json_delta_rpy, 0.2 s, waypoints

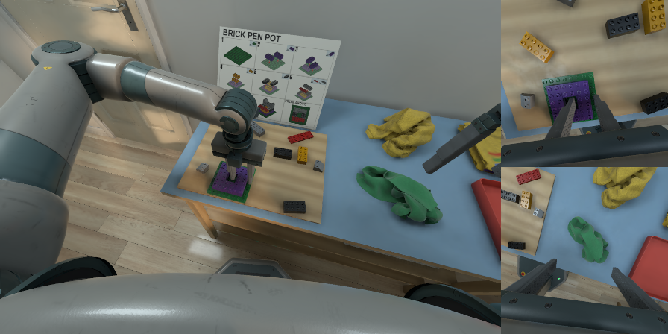R 369 -419 237, 0 0 -100, 0 -100 0, 128. L 425 53 47, 0 0 -100, -21 -98 0, 43. Camera 125 3 568, 55 4 -84, 7 -100 0

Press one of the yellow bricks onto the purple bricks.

{"right": {"position": {"x": -0.3, "y": 0.0, "z": -0.1}, "rotation": {"roll": 0.0, "pitch": -0.1, "yaw": 0.0}}, "left": {"position": {"x": 21.3, "y": -35.4, "z": 31.3}, "rotation": {"roll": 0.1, "pitch": 0.1, "yaw": 1.0}}}
